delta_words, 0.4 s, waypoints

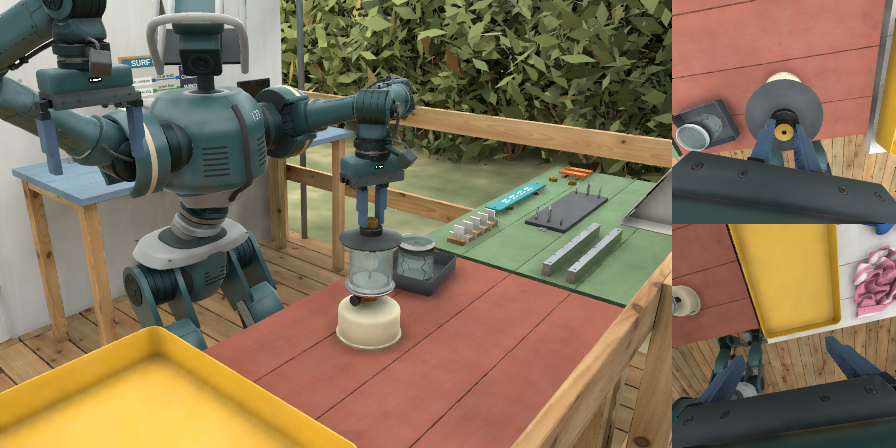R -330 203 784, 0 100 0, -66 0 -75, 110. L 66 383 1018, 0 100 0, -89 0 -46, 25. Base. Camera 632, 0 36 93, 100 0 0

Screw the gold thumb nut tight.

R right 0 L cw 49 close 6 B500500500
